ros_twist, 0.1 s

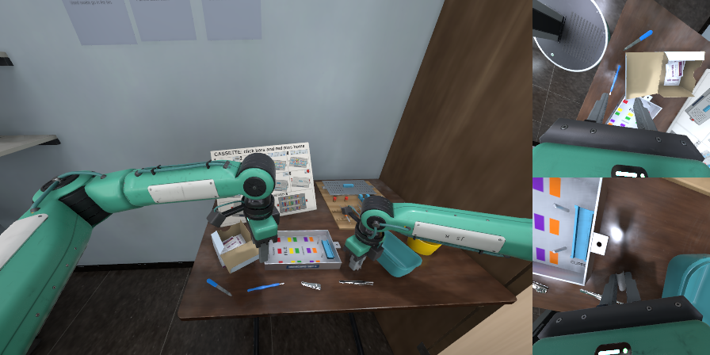R 479 -299 782, 0 0 -100, 43 -90 0, 16. L 441 0 921, 0 0 -100, 95 31 0, 47. Base. Camera 145 -5 1297, 86 -3 -50, -4 -100 0

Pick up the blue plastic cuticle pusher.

right_twist: {linear: {x: 0.000, y: -0.003, z: -0.001}, angular: {x: 0.00, y: 0.00, z: 0.00}}
right_gripper: {position: 0.015}
left_twist: {linear: {x: -0.050, y: -0.079, z: -0.008}, angular: {x: 0.00, y: 0.00, z: -1.31}}
left_gripper: {position: 0.047}
cmd_vel: {linear: {x: 0.000, y: 0.000}, angular: {z: 0.00}}
